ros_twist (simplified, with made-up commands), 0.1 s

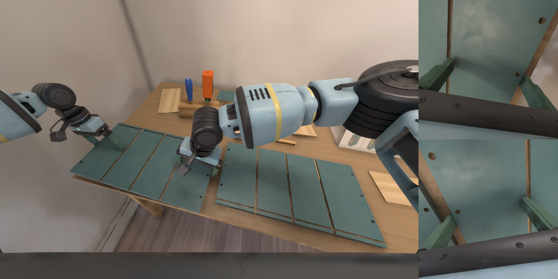R 450 44 47, 5 18 -98, 27 94 19, 110. L 541 387 55, -5 -18 -98, 25 95 -19, 110. Base. Head 0 50. Camera 214 0 477, 64 0 -77, 0 -100 0

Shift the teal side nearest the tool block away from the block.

right_twist: {linear: {x: 0.000, y: 0.004, z: -0.017}, angular: {x: 0.00, y: 0.00, z: 0.00}}
right_gripper: {position: 0.110}
left_twist: {linear: {x: -0.003, y: -0.002, z: -0.021}, angular: {x: 0.00, y: 0.00, z: 0.00}}
left_gripper: {position: 0.110}
cmd_vel: {linear: {x: 0.000, y: 0.000}, angular: {z: 0.00}}
head: {pan: 0.00, tilt: 0.00}
